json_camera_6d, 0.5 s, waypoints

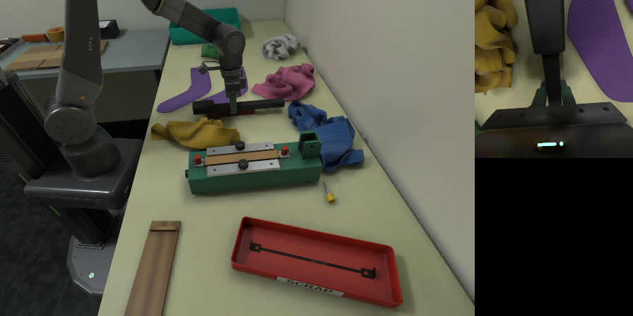R -14 -176 879, 4 71 71, -10 -70 71, 26. Base. Camera 529, -4 -71 -71
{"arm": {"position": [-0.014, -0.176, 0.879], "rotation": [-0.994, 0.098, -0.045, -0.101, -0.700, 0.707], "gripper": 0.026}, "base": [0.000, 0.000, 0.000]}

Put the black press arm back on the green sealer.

{"arm": {"position": [-0.017, -0.231, 0.808], "rotation": [-0.994, 0.099, -0.045, -0.102, -0.699, 0.708], "gripper": 0.000}, "base": [0.000, 0.000, 0.000]}
